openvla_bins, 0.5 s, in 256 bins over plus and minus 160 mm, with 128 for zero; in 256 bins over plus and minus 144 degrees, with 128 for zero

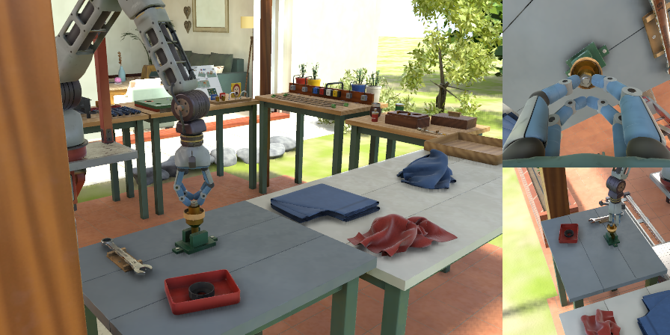R -155 83 1309, 0 96 29, -99 4 -13, 14, tips 18 -15 146, 18 15 147, -18 6 143, -18 -6 143. Camera 590, 0 -96 -29

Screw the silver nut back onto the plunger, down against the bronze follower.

133 129 128 128 144 133 0 128 128 128 128 128 128 128 128 128 128 128 128
